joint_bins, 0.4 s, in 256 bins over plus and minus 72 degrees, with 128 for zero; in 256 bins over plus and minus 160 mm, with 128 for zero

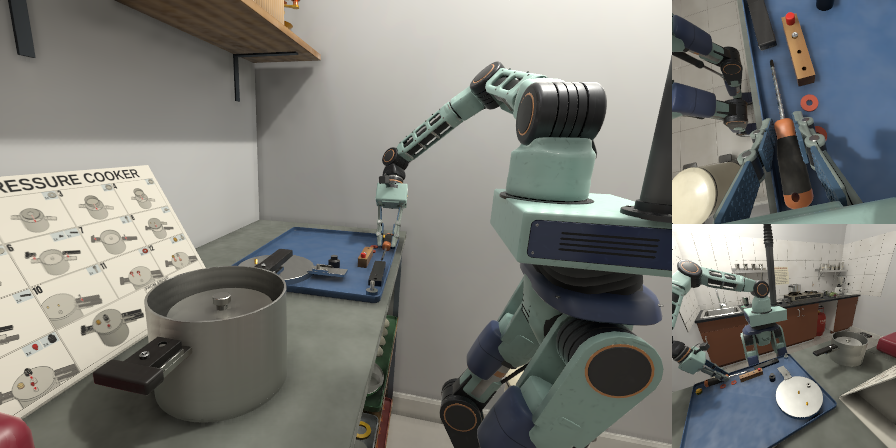R joints 83 71 44 84 -24 68 -129, 346 -308 833, -1 56 -83, 100 2 0, 26. Torso joints 401. Base. Camera 235 719 1124, 25 -94 -23, -97 -26 2

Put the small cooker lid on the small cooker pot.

128 127 128 128 128 128 128 0 128 128 128 128
